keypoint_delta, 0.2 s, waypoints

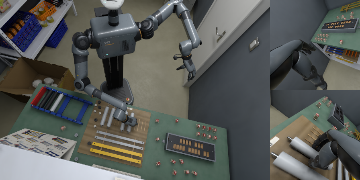R 70 1139 248, -6 100 2, 97 6 -21, 35, tips 17 21 123, 26 72 125, 6 73 125, -13 40 66. L 452 854 556, 0 100 0, -69 0 72, 96, tips 17 13 122, 29 -106 123, 6 -107 125, -18 -107 121. Base. Camera 1178, 8 90 43, 100 -9 0

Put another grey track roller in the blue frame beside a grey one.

R501505499494500504502502500t500501500i500499500m500500500r500501499 L500500500 B500500500
